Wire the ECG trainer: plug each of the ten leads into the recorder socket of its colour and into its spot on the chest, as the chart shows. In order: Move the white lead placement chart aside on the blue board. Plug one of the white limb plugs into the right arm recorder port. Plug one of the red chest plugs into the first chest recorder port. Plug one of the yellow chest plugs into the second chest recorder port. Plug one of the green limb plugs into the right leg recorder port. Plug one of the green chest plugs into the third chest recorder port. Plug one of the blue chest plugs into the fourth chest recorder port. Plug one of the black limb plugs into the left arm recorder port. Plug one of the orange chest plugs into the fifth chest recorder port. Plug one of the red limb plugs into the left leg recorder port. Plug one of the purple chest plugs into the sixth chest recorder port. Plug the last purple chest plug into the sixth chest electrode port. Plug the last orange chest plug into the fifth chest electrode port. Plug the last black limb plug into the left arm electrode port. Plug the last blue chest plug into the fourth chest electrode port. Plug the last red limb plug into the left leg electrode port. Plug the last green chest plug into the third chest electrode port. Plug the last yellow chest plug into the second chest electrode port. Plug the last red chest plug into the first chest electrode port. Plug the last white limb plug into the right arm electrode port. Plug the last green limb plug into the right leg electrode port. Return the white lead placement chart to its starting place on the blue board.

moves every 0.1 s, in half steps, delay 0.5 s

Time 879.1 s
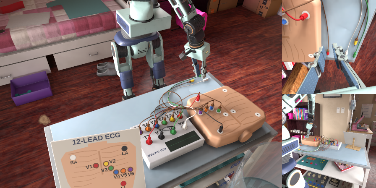C544 R572675467531595510432515572021e501546496

R467532546529514476500e392590491
R468538547526514477500e400596498
R477556545523512480500e422606496
R487574542520510483500e444616493
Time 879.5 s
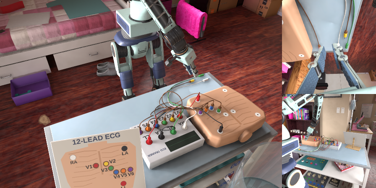C544 R565680476549584523442511581021e481555490

R500572527512506489500e472596489
R507556513e495560488
R506534506
hold
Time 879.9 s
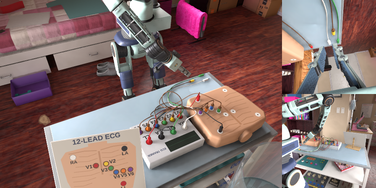C544 R558687486565569533452504588021e458574488

hold
hold
R517504507
R535510515
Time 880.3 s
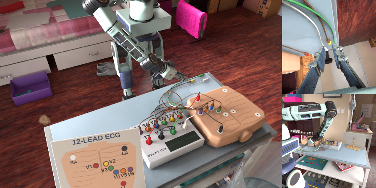C544 R558701491571561535456500590021e450594486

R550518522
R551524525502500501500
R534528519
R516528509
